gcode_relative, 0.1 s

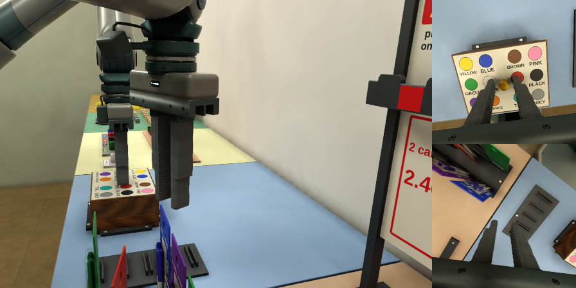R 524 -271 168, 0 0 -100, -50 87 0, 26. L 448 33 91, 0 0 -100, 8 -100 0, 34. Base. Camera 476 -702 353, 24 94 -25, 97 -24 3

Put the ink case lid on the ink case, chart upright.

T2 G91 G1 X0.4 Y-0.1 Z-0.2 A0.0 B0.0 C0.0 S44.8
